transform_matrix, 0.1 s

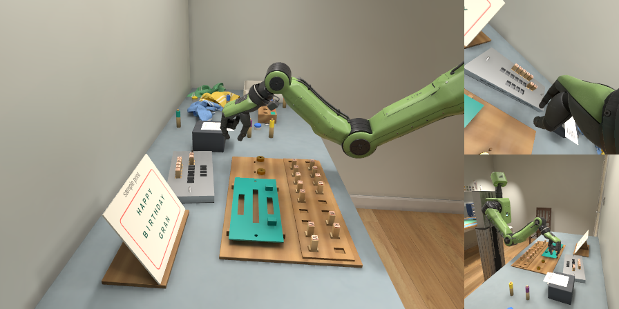R 666 -317 115, 3 -23 -97, 99 -13 6, 11, tips 14 29 124, 15 65 126, 6 44 74, -10 40 66. Base. Camera 670 597 482, 0 -91 -42, -100 -1 3
matrix: 0.143 0.989 0.032 0.666 0.964 -0.132 -0.231 -0.317 -0.224 0.064 -0.972 0.115; gripper: 0.011; thumb: 0.014 0.029 0.124; index: 0.015 0.065 0.126; middle: 0.006 0.044 0.074; ring: -0.010 0.040 0.066
base: 0.000 0.000 0.000

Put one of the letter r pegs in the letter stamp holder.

matrix: 0.206 0.979 0.003 0.617 0.952 -0.200 -0.232 -0.322 -0.226 0.051 -0.973 0.114; thumb: 0.015 0.028 0.124
